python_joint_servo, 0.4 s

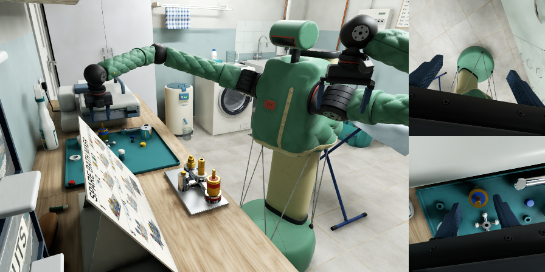R joints 118 57 -119 91 -83 92 -46, 812 -507 966, -4 -18 -98, -97 25 0, 54. L joints 131 78 -90 136 -54 110 -85, 416 360 1157, -1 0 -100, 50 -86 0, 110. Torso joints 528. Base. Camera 1227 622 1384, -63 -66 -41, -73 68 2
right.servo_j([2.059, 1.002, -2.076, 1.589, -1.456, 1.606, -0.804])
right.gripper.move(0.054)
left.servo_j([2.279, 1.361, -1.568, 2.372, -0.941, 1.924, -1.487])
left.gripper.move(0.110)
torso.move(0.528)
base.move(0.000, 0.000, 0.000)

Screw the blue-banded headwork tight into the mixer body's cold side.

right.servo_j([2.055, 1.002, -2.077, 1.590, -1.460, 1.601, -0.800])
